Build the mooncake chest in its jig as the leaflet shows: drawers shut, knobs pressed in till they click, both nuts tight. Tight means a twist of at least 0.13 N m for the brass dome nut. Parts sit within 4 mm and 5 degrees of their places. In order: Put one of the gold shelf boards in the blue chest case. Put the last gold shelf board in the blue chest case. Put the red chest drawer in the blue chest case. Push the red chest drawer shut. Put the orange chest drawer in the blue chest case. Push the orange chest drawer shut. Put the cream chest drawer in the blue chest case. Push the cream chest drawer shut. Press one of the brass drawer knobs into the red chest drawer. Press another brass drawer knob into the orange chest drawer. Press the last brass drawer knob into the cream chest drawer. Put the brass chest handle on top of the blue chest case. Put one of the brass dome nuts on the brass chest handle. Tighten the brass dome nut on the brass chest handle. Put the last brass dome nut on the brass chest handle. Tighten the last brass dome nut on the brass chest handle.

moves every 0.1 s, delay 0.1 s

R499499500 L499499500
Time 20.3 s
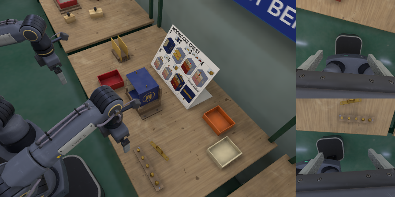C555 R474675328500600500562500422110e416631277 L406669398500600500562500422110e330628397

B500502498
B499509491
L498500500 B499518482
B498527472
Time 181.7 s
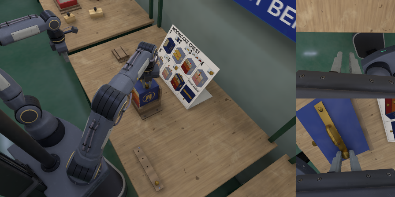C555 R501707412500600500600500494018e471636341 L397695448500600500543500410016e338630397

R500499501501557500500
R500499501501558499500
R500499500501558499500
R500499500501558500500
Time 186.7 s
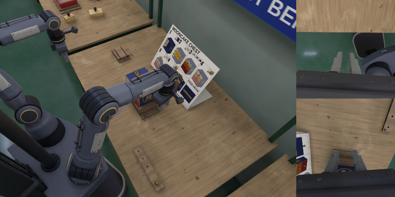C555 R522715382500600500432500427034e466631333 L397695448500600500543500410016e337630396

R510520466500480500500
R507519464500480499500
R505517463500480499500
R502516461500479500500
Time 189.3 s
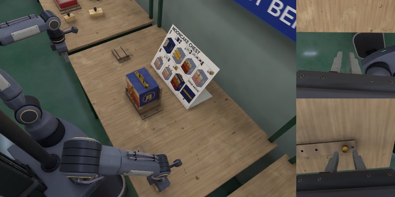C555 R512745307500600500550500413034e460630295 L397695448500600500543500410016e338630397

hold
R499510500
R499519501500499500500
R499522500
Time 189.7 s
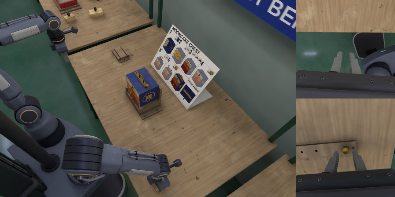C555 R512749307500600500550500413034e463630299 L397695447500600500543500410016e338630397

R500517499500500499466e517502523
R499510499e510502514
hold
R499500499
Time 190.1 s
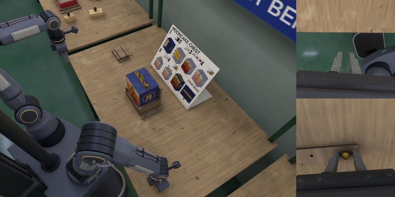C555 R512754307501600500550500413020e468630305 L397695448500600500543500410016e338630397

hold
hold
R500497500
R500486501500499500500
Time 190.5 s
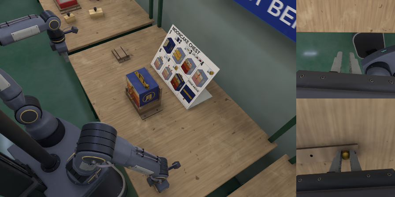C555 R512754307501600500550500413019e468630305 L397695448500600500543500410016e338630397

R500473503501497500500
R503460511501490500500
R506452520500482500500
R510452529499474500500
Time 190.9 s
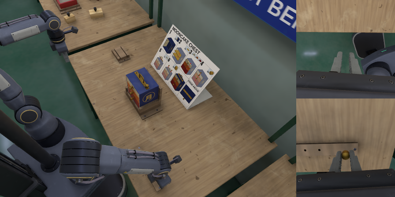C555 R514739311501600501561500421019e457630290 L397695447500600500543500410016e338630397

R513456536499468500500
R514461542500463501500
R514465545500461501500
R514468547500460500500
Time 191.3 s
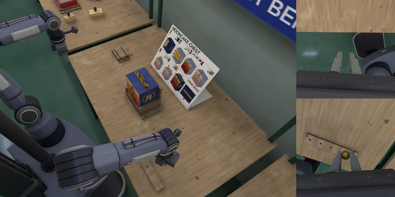C555 R520723327500600500591500459019e459630291 L397695448500600500543501410016e338630397

R513471546500461499500
R511473545500461500500
R508475545500461500500
R504476547501461500500
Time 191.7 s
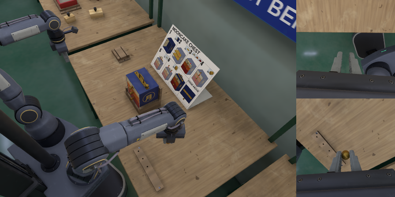C555 R525711346500600500599500513019e463629304 L397695448500600500543501410016e338630397

R500477549501461500500
R495480548500462500500
R491482548500462500500
R487483549501461500500
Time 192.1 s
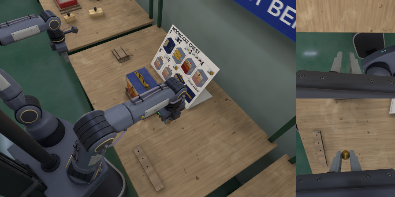C555 R524703366500600500577500564019e467629315 L397695448500600500543500410016e338630397

R483484550501462500500
R479486551500462499500e501503530
R477488550500463499500e499504531
R472489552500463500500
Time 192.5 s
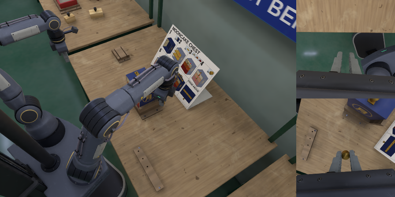C555 R517697388501600500532500595019e467631327 L397695448500600500543500410016e338630397

R471491550500465500500
R469493549501466500500
R468494549501466500500
R467496549500466500500
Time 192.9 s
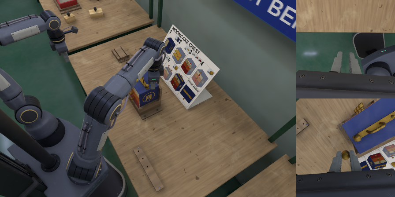C555 R504694409500600500483500599019e467634339 L397695448500600500543500410016e337630396

R469499548500467500500
R468503548500466500500
R470508545501468500500
R474517538501473500500
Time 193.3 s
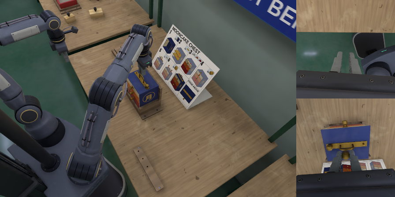C555 R492695429501600500440501580019e467640355 L397695448500600500543500410016e337630396

R483523526501482500500
R491517513500491500500
R497506503500497500500
hold
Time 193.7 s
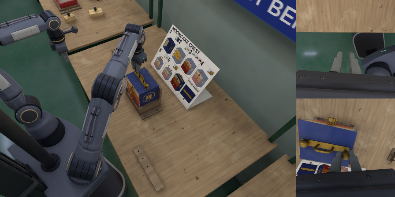C555 R487702436501600500427501568019e466644361 L397695448500600500543500410016e337630396

hold
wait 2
R501499497
hold
hold
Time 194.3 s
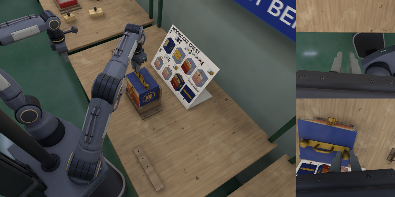C555 R487702436500600500427500568019e466644360 L397695448500600500543500410016e337630396

hold
R500503499500500501500
R500506498
R500507498499500501500
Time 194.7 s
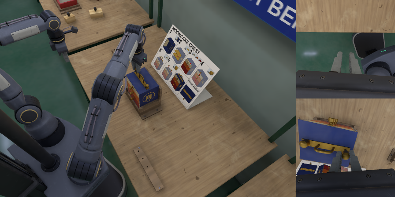C555 R488703436500600500427500569019e467644360 L397695448500600500543500410016e337630396

R500506498e498501503
R499507499
R499506499500504500500
R500504499500523500500
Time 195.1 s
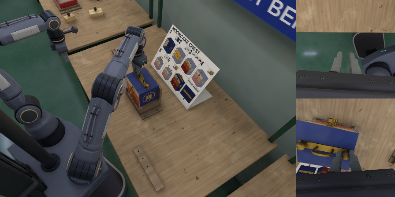C555 R487706436499600499428500570019e466644361 L397695448500600500543500410016e337630396

R500501499500543499500
R500501499500555499500
R500501499500557499500
R500501499499558500500
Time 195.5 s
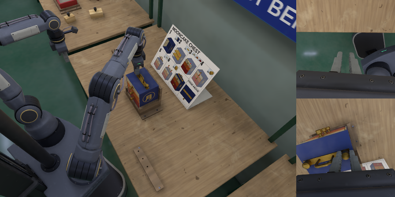C555 R487706436499600500488500599019e463644362 L397695448500600500543500410016e337630396

R500501499499559500500e487501507
R500501499499558499500
R500501499499558499500
R500501499499558500500
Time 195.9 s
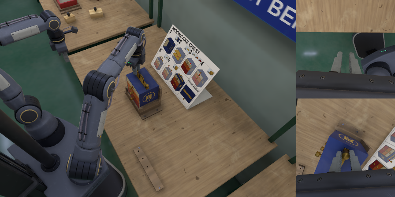C555 R487706436499600500564501577019e458643364 L397695448500600500543500410016e338630397

R500501499499559500500
R500501499499559500500
R500501499499559500500e487503508
R500501499499558500500
